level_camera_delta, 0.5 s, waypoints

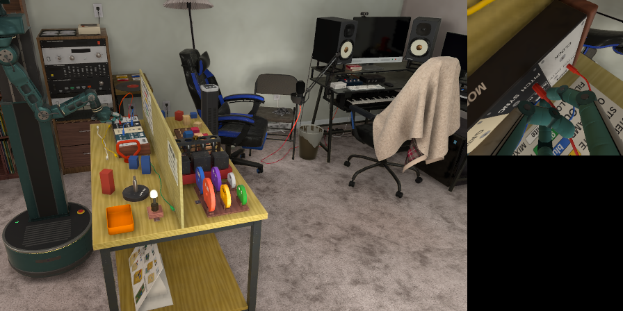R -669 884 2206, 59 55 59, 32 -83 45, 18, tips 0 30 106, 10 6 148, -9 5 148. Base. Camera 1792, 1 45 89, 100 -3 0

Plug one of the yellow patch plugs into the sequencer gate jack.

R498500497500500500515t500499497i509505503m490505503 B500500500
